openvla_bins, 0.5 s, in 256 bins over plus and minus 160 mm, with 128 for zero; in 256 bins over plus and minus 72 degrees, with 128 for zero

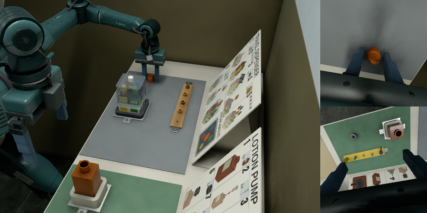R -213 51 619, -1 78 62, 23 -60 76, 110. L -37 -117 1319, 0 78 62, -97 -14 18, 37. Base. Camera 743, 1 -79 -62

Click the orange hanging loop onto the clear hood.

128 128 128 128 128 128 255 128 128 128 127 128 128 32 128 128 128
